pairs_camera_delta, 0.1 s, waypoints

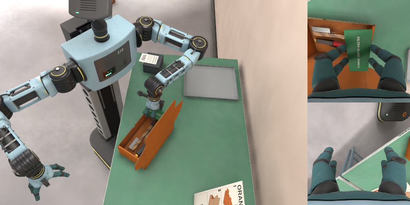R -413 320 971, 0 57 82, 73 -57 39, 112, tips 19 -66 131, 19 66 131, -19 66 131, -19 -66 131. L 3 49 1255, 1 56 83, 48 -73 49, 50, tips 19 32 130, 19 -34 131, -19 -34 131, -19 33 131. Base. Camera 1220, 0 -57 -82

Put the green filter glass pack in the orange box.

R: position x=+0 y=+0 z=+0 rotation rx=-0.2 ry=+0.0 rz=+0.2 thumb thumb_x=+0 thumb_y=+0 thumb_z=+0 middle middle_x=+0 middle_y=-1 middle_z=+0 ring ring_x=+0 ring_y=+1 ring_z=+0 | L: position x=-38 y=+88 z=-27 rotation rx=-0.5 ry=+2.4 rz=+4.5 grip=-15 thumb thumb_x=+0 thumb_y=-10 thumb_z=-2 index index_x=+0 index_y=+15 index_z=-2 middle middle_x=+0 middle_y=+16 middle_z=-3 ring ring_x=+0 ring_y=-14 ring_z=-3 | base forward=+0 left=+0 turn_left=+0.0
